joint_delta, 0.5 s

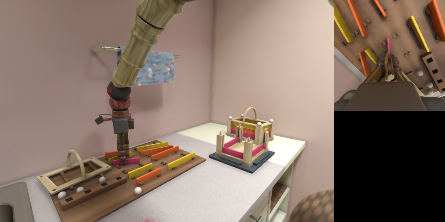R joints -5 41 26 67 -2 44 122, 745 54 36, 5 -2 -100, -90 44 -5, 5. Torso joints 329. Base. Camera 115 313 351, 78 -60 -18, -61 -79 -1

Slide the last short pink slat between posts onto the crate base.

R505469495516501519481495 B500500500
